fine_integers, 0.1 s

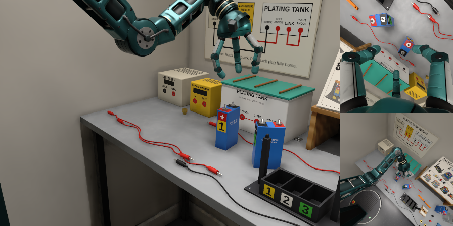R 560 -184 246, 1 -21 -98, -4 98 -21, 82, tips 0 -50 153, 43 25 153, -43 25 153. Base. Camera -183 -644 437, 67 66 -35, 70 -71 0
55956,-18403,24555,-655,31192,-3292,8245,0,-4964,15269,4284,2473,15273,-4285,2474,15273,0,0,0

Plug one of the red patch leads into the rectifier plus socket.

55960,-18406,22546,-654,31194,-3288,8312,0,-4991,15271,4310,2500,15276,-4312,2501,15275,-8,0,0
